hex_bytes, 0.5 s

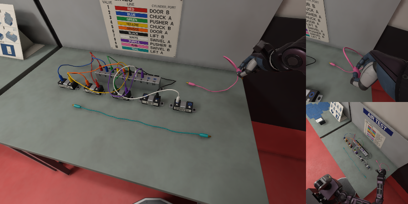R 309 334 419, -40 90 18, 44 2 90, 3, tips 15 26 91, 15 46 92, 6 38 52, -8 36 47, -18 35 43. Base. Head 0 50. Camera 531, 0 77 64, 100 0 0

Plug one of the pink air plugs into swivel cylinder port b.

BBA699B547FAC8E7B3FFF800800800800800800800800800800800800800800800800800800800800
